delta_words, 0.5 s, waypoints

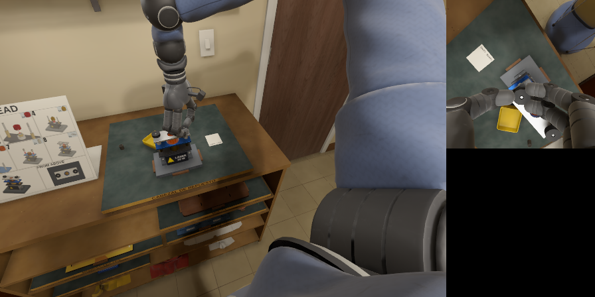R -133 423 523, 0 100 0, -36 0 -93, 15, tips 0 -21 158, 15 17 160, -15 17 160. Base. Camera 587, 0 70 71, 100 0 0

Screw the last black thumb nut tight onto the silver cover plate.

R right 1 near 2 cw 55 close 15t500507497i500496498m500496498 B500500500
